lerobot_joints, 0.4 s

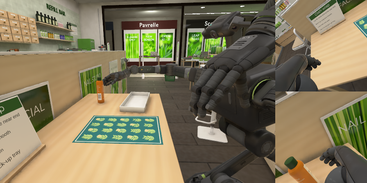R joints 114 80 -98 83 -82 24 -115, 661 -495 129, 61 63 -47, 72 -70 0, 76, tips 15 1 124, 21 92 126, 4 92 125, -12 93 122, -28 95 107. L joints 148 76 -88 116 95 -97 41, 428 338 239, 0 0 -100, -100 0 0, 96, tips 15 12 123, 21 -106 124, 4 -106 125, -13 -107 122, -28 -104 102. Torso joints 127. Base. Camera 649 594 350, -18 -95 -26, -98 19 -1
{"right_j1.pos": 114.5, "right_j2.pos": 80.1, "right_j3.pos": -98.1, "right_j4.pos": 82.6, "right_j5.pos": -81.5, "right_j6.pos": 23.9, "right_j7.pos": -115.3, "right_grip.pos": 79, "right_thumb_x.pos": 15.0, "right_thumb_y.pos": 1.3, "right_thumb_z.pos": 124.3, "right_index_x.pos": 21.0, "right_index_y.pos": 91.8, "right_index_z.pos": 125.5, "right_middle_x.pos": 4.1, "right_middle_y.pos": 91.9, "right_middle_z.pos": 125.3, "right_ring_x.pos": -12.4, "right_ring_y.pos": 92.6, "right_ring_z.pos": 121.7, "right_little_x.pos": -27.8, "right_little_y.pos": 94.8, "right_little_z.pos": 107.1, "left_j1.pos": 148.1, "left_j2.pos": 75.6, "left_j3.pos": -87.5, "left_j4.pos": 116.1, "left_j5.pos": 95.3, "left_j6.pos": -97.2, "left_j7.pos": 41.0, "left_grip.pos": 100, "left_thumb_x.pos": 15.0, "left_thumb_y.pos": 12.0, "left_thumb_z.pos": 123.1, "left_index_x.pos": 21.1, "left_index_y.pos": -105.7, "left_index_z.pos": 124.2, "left_middle_x.pos": 4.0, "left_middle_y.pos": -106.2, "left_middle_z.pos": 125.3, "left_ring_x.pos": -12.5, "left_ring_y.pos": -106.9, "left_ring_z.pos": 121.5, "left_little_x.pos": -28.1, "left_little_y.pos": -104.4, "left_little_z.pos": 102.2, "t1.pos": 127.4, "forward.pos": 0.0, "left.pos": 0.0, "turn_left.pos": 0.0}

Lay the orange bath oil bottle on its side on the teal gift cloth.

{"right_j1.pos": 112.1, "right_j2.pos": 74.1, "right_j3.pos": -100.4, "right_j4.pos": 81.1, "right_j5.pos": -91.5, "right_j6.pos": 19.2, "right_j7.pos": -103.5, "right_grip.pos": 57, "right_thumb_x.pos": 15.5, "right_thumb_y.pos": 12.6, "right_thumb_z.pos": 124.3, "right_index_x.pos": 21.0, "right_index_y.pos": 86.0, "right_index_z.pos": 125.5, "right_middle_x.pos": 4.1, "right_middle_y.pos": 87.6, "right_middle_z.pos": 125.3, "right_ring_x.pos": -12.4, "right_ring_y.pos": 88.3, "right_ring_z.pos": 121.7, "right_little_x.pos": -27.8, "right_little_y.pos": 89.5, "right_little_z.pos": 108.6, "left_j1.pos": 148.1, "left_j2.pos": 75.6, "left_j3.pos": -87.5, "left_j4.pos": 116.1, "left_j5.pos": 95.3, "left_j6.pos": -97.2, "left_j7.pos": 41.0, "left_grip.pos": 100, "left_thumb_x.pos": 15.0, "left_thumb_y.pos": 12.0, "left_thumb_z.pos": 123.1, "left_index_x.pos": 21.1, "left_index_y.pos": -105.7, "left_index_z.pos": 124.2, "left_middle_x.pos": 4.0, "left_middle_y.pos": -106.2, "left_middle_z.pos": 125.3, "left_ring_x.pos": -12.5, "left_ring_y.pos": -106.9, "left_ring_z.pos": 121.5, "left_little_x.pos": -28.1, "left_little_y.pos": -104.4, "left_little_z.pos": 102.2, "t1.pos": 127.4, "forward.pos": 0.0, "left.pos": -0.1, "turn_left.pos": 0.0}
